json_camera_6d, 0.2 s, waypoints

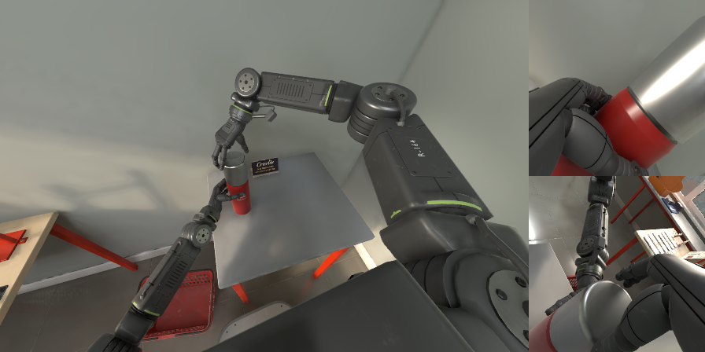R -92 -54 528, 0 66 75, -72 52 -46, 81, tips 13 -11 103, 20 89 104, 5 90 105, -8 33 55, -18 33 50. L -97 36 626, 87 -37 33, 49 66 -57, 69, tips 13 1 105, 18 -81 106, 4 -81 106, -10 -81 102, -24 -78 91. Base. Camera 642, 0 -66 -75
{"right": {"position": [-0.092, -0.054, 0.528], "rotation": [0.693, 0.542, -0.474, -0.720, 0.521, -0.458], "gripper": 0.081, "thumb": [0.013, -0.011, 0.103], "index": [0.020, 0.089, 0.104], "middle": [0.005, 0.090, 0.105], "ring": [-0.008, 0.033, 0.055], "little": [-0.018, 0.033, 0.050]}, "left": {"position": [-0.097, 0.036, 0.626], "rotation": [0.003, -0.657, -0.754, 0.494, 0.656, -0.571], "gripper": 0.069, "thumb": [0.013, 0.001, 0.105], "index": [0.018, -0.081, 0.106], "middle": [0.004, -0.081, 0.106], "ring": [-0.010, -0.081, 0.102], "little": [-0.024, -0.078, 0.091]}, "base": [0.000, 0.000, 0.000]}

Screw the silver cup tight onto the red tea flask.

{"right": {"position": [-0.092, -0.051, 0.531], "rotation": [0.847, 0.400, -0.350, -0.531, 0.636, -0.559], "gripper": 0.081, "thumb": [0.013, -0.011, 0.103], "index": [0.020, 0.089, 0.105], "middle": [0.005, 0.090, 0.105], "ring": [-0.008, 0.033, 0.055], "little": [-0.018, 0.033, 0.049]}, "left": {"position": [-0.097, 0.036, 0.626], "rotation": [0.005, -0.661, -0.750, 0.503, 0.650, -0.570], "gripper": 0.055, "thumb": [0.014, -0.031, 0.103], "index": [0.018, -0.066, 0.107], "middle": [0.003, -0.073, 0.105], "ring": [-0.010, -0.077, 0.102], "little": [-0.024, -0.079, 0.090]}, "base": [0.000, 0.000, 0.000]}
